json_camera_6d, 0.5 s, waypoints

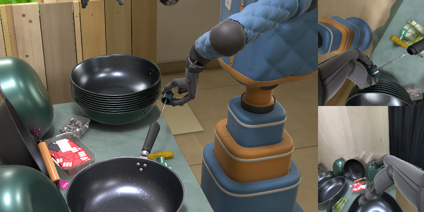R -185 -351 1749, 14 94 -32, -94 2 -34, 96, tips 17 -13 122, 29 106 123, 6 107 125, -18 107 121. L 32 -32 1740, -84 35 41, -52 -71 -47, 26, tips 17 -24 123, 25 -67 125, 6 -66 124, -14 -43 56. Camera 1008, 1 -86 -51
{"right": {"position": [-0.185, -0.351, 1.749], "rotation": [0.315, -0.349, -0.883, -0.939, 0.019, -0.343], "gripper": 0.096, "thumb": [0.017, -0.013, 0.122], "index": [0.029, 0.106, 0.123], "middle": [0.006, 0.107, 0.125], "ring": [-0.018, 0.107, 0.121]}, "left": {"position": [0.032, -0.032, 1.740], "rotation": [-0.121, 0.612, -0.781, -0.522, -0.709, -0.474], "gripper": 0.026, "thumb": [0.017, -0.024, 0.123], "index": [0.025, -0.067, 0.125], "middle": [0.006, -0.066, 0.124], "ring": [-0.014, -0.043, 0.056]}}

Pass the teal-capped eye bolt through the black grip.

{"right": {"position": [-0.185, -0.351, 1.749], "rotation": [0.315, -0.349, -0.883, -0.939, 0.018, -0.343], "gripper": 0.096, "thumb": [0.017, -0.013, 0.122], "index": [0.029, 0.106, 0.124], "middle": [0.006, 0.107, 0.125], "ring": [-0.018, 0.107, 0.121]}, "left": {"position": [0.006, 0.029, 1.682], "rotation": [-0.104, 0.593, -0.799, -0.516, -0.719, -0.466], "gripper": 0.011, "thumb": [0.021, -0.052, 0.114], "index": [0.024, -0.051, 0.120], "middle": [0.006, -0.052, 0.119], "ring": [-0.013, -0.042, 0.056]}}
